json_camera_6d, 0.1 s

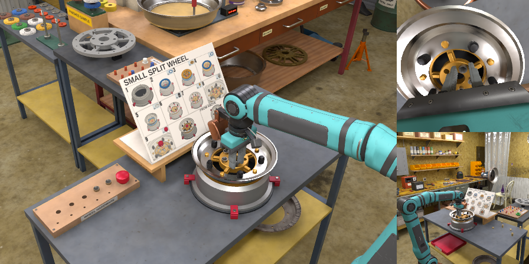R 119 94 1349, -2 80 60, -73 40 -55, 27. Base. Camera 986, 2 -80 -60
{"arm": {"position": [0.119, 0.094, 1.349], "rotation": [0.679, 0.453, -0.578, -0.734, 0.398, -0.550], "gripper": 0.027}, "base": [0.000, 0.000, 0.000]}

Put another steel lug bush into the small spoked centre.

{"arm": {"position": [0.119, 0.093, 1.348], "rotation": [0.679, 0.452, -0.579, -0.734, 0.398, -0.550], "gripper": 0.033}, "base": [0.000, 0.000, 0.000]}
